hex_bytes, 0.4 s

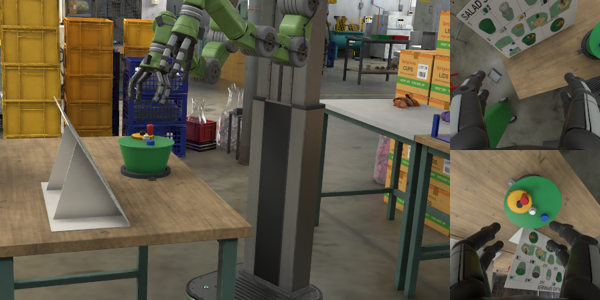R -240 332 2062, -19 94 -29, 84 0 -55, 81, tips 18 -48 147, 18 48 146, -18 48 147, -18 -48 147. L -127 201 1727, -23 94 -25, 11 28 95, 126, tips 18 74 147, 18 -74 147, -18 -74 147, -18 74 147. Base. Camera 572, 1 23 97, 100 -5 0

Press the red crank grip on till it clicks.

75980062D8008008005CC800800800800800800800800800800800800800800800800800800000800800800800800800800800800800800800800800800
